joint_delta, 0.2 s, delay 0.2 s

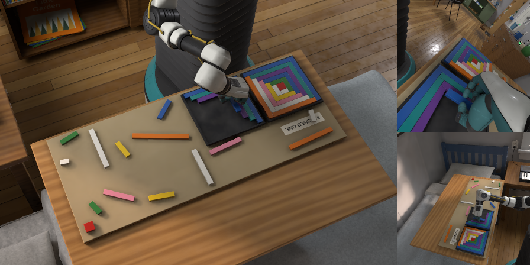R joints 23 30 93 66 -99 -63, 467 -304 47, 0 0 -100, 25 97 0, 5, tips 18 32 107, 18 59 108, 7 45 62, -10 42 56, -22 42 51. Torso joints 347. Base. Camera 1146 -1094 1563, -37 35 -86, 64 77 4

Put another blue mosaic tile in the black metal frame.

R515490472492487494495t500505497i501493497m500499501r500500500l500500500 B500500500
